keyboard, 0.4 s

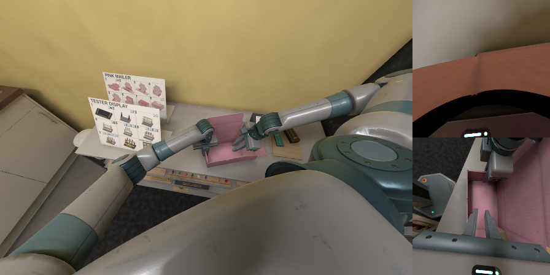R 154 658 356, -37 92 10, -4 -12 99, 20. L -8 759 366, 0 100 0, 98 0 19, 9. Base. Head -26 57. Camera 1654, 0 84 54, 100 0 0

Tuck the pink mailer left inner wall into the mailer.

R> a69 r1 s18 k3 e5 j19 x13 L> x2
